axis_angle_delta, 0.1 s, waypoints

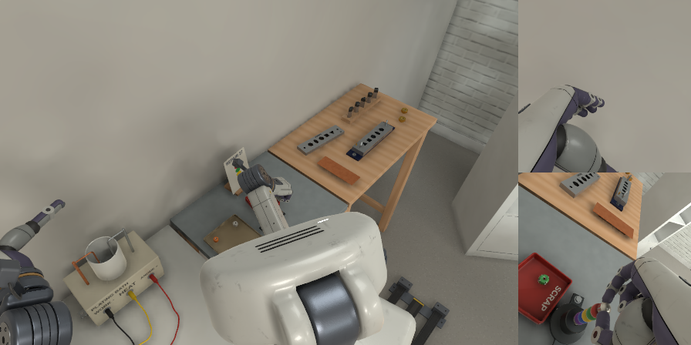R 404 -559 114, 2 0 -100, -31 -95 -1, 3, tips 17 33 106, 19 59 108, 7 44 63, -10 42 56, -22 42 51. L 556 25 621, 51 -86 -3, -85 -50 -16, 96, tips 15 12 123, 21 -106 124, 4 -106 125, -13 -107 122, -28 -104 102. Base. Camera 22 145 1098, 37 -58 -73, -85 -53 0

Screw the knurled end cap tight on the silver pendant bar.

right position: 0.0 0.2 -0.2; rotation: 0.01 0.02 -1.00 29.5; gripper: 0.0; thumb: 0.1 0.5 -0.2; index: 0.1 -0.7 -0.3; middle: 0.0 0.0 0.0; ring: 0.1 -0.1 0.0; little: 0.1 -0.1 0.1
left position: -0.1 -0.1 -0.1; rotation: 0.40 -0.33 -0.85 0.1
base: 0.0 -0.1 0.0
